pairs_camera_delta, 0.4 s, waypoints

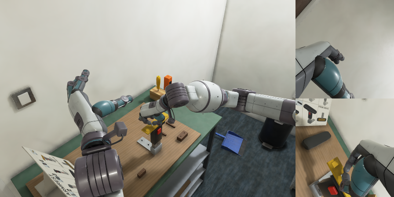R 21 121 1022, 10 61 78, -96 -16 25, 0, tips 24 45 134, 27 69 136, 9 55 81. L -118 -29 592, 32 -49 81, 88 47 -7, 119, tips 21 13 152, 30 -130 154, 6 -130 154. Camera 968, -3 -80 -61

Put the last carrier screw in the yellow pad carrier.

R: position x=+0 y=+2 z=+2 thumb thumb_x=+0 thumb_y=+4 thumb_z=-1 index index_x=+1 index_y=-4 index_z=-3 middle middle_x=+0 middle_y=+0 middle_z=+0 | L: position x=+0 y=+0 z=+0
